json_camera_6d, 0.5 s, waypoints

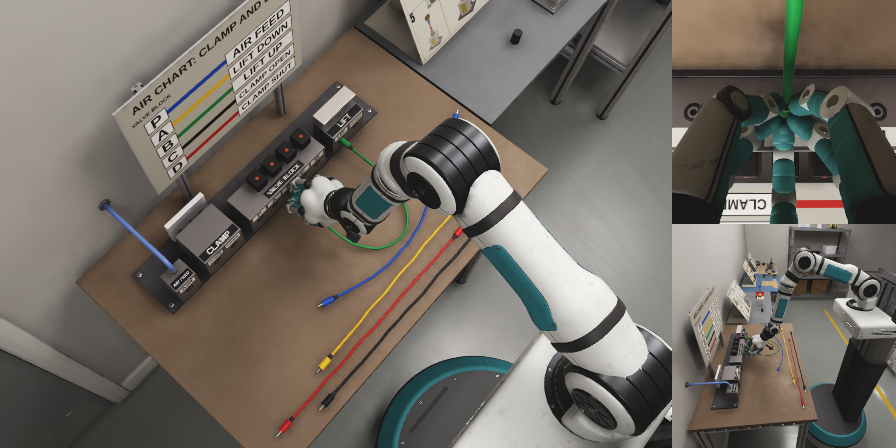R -76 -59 1489, -51 -14 85, -83 -17 -53, 7, tips 0 -13 146, 15 -2 147, 6 8 145, -6 8 145, -10 -4 145. Base. Camera 2264, 0 -38 -93
{"arm": {"position": [-0.076, -0.059, 1.489], "rotation": [-0.217, 0.976, 0.027, -0.833, -0.171, -0.526], "gripper": 0.007, "thumb": [0.000, -0.013, 0.146], "index": [0.015, -0.002, 0.147], "middle": [0.006, 0.008, 0.145], "ring": [-0.006, 0.008, 0.145], "little": [-0.010, -0.004, 0.145]}, "base": [0.000, 0.000, 0.000]}

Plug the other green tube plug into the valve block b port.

{"arm": {"position": [-0.079, -0.062, 1.489], "rotation": [-0.219, 0.975, 0.030, -0.831, -0.170, -0.529], "gripper": 0.019, "thumb": [0.000, -0.020, 0.146], "index": [0.019, -0.006, 0.146], "middle": [0.011, 0.016, 0.146], "ring": [-0.011, 0.015, 0.146], "little": [-0.019, -0.006, 0.146]}, "base": [0.000, 0.000, 0.000]}
